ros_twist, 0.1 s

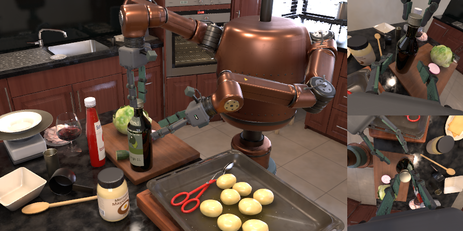R 583 -442 303, 0 0 -100, 93 -37 0, 35. L 588 -367 197, -3 -86 -52, -100 7 -6, 84. Camera 1575 -157 766, -88 -15 -46, -16 99 -1

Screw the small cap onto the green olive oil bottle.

right_twist: {linear: {x: 0.053, y: -0.086, z: 0.102}, angular: {x: 0.00, y: 0.02, z: 0.17}}
right_gripper: {position: 0.020}
left_twist: {linear: {x: 0.021, y: 0.044, z: -0.022}, angular: {x: 0.14, y: -0.39, z: -0.49}}
left_gripper: {position: 0.046}
